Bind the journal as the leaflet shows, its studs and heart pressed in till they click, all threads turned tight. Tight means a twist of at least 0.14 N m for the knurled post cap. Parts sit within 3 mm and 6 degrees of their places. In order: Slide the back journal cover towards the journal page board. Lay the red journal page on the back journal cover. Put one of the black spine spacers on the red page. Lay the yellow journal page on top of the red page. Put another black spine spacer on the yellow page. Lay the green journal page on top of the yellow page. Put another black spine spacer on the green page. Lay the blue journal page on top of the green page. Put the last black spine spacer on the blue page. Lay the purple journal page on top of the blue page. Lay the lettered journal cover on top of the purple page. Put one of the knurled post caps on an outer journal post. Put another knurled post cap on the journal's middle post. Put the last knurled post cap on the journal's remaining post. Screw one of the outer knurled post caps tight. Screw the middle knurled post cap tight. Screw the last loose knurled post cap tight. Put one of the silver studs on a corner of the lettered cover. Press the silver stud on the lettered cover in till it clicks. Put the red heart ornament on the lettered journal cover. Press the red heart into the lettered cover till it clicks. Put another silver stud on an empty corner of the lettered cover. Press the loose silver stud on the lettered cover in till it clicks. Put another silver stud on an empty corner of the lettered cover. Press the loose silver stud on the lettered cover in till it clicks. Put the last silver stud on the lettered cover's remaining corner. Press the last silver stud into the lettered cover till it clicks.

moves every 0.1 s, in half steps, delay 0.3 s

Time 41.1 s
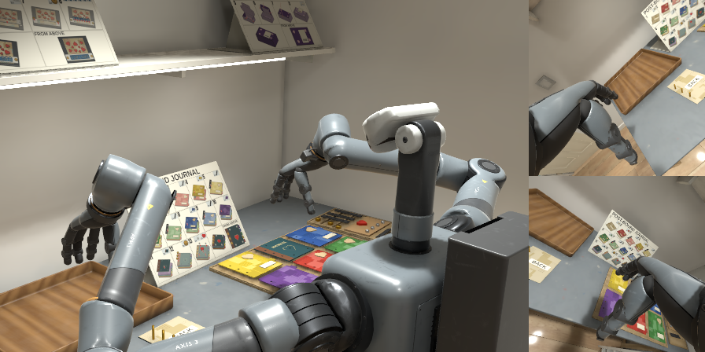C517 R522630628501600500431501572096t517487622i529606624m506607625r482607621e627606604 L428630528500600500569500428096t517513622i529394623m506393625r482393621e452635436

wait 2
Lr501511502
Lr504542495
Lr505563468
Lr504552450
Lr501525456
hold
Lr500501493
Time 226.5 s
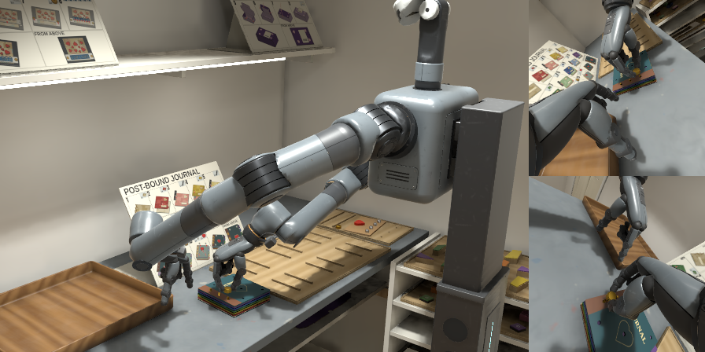C517 R481690633496600500400496496005t516530623i525559625m506545563r486543557e572626696 L451685615500600500465500406065t517509623i529399625m506456575r487460566e502594552

R500512500e491490502
R502512499498500497500e491490502
R502508499e492490503
R502508499e492490503
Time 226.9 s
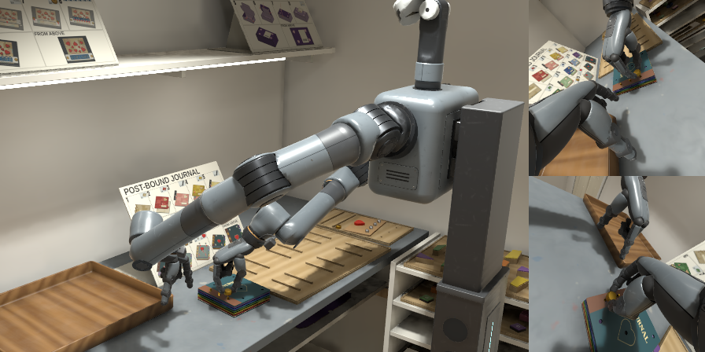C517 R481692633498600498400498496005t516530623i525559625m506545563r486543557e570624697 L451685615500600500465500406065t517509623i529399625m506456575r487460566e502594552

R501506502e492490503
R501504502e492490503
hold
hold
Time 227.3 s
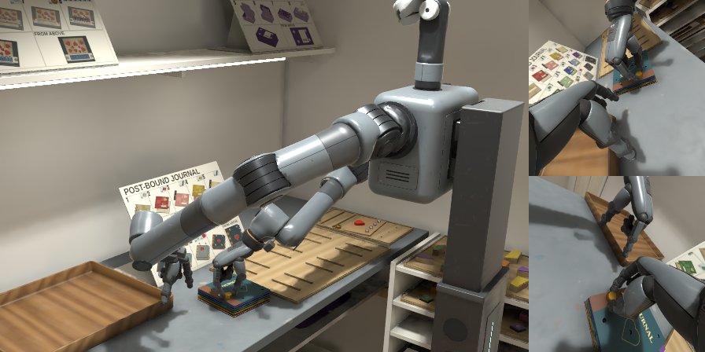C517 R481694633499600497400499496005t516530623i525560625m506545563r486543557e569622697 L451685615500600500465500406065t517509623i529399625m506456575r487460566e502594552

Rt501508498i499492497
Rt501503499i500497499
Rt500499500i500501500
Rt500498500i500501500
Rt500498500i500502500
Rt500497500i500502500
R500500500t501496500i501506500m500500502r500499501
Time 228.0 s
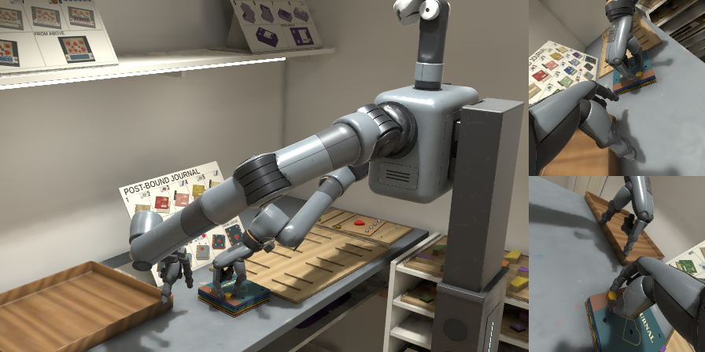C517 R481694633499600497400499497007t516530623i525561625m506545563r486543557e568621698 L451685615500600500465500406065t517509623i529399625m506456575r487460566e502594552

Rt501497500m500499506r500499505
Rm500498507r500497507
Rm500499507r500498507
Rm500500506r500499505
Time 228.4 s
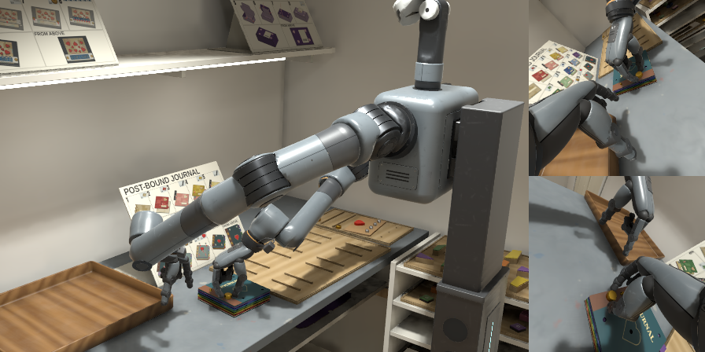C517 R481694633499600497400499497013t516526623i525565625m506545564r487542557e568621698 L451685615500600500465500406065t517509623i529399625m506456575r487460566e502594552

R500496500r500500503
R500492500e492488506
R504482505500502500500m500500501r500500501e491484514
R506474511500504500500
